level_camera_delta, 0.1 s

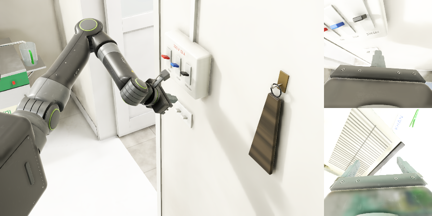R 54 983 234, 0 100 0, -27 0 -96, 110. L 35 767 1046, 58 56 59, 45 37 -81, 0. Camera 2083, 0 61 79, 100 0 0

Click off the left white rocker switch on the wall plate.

R501501501 L502533525504496484500
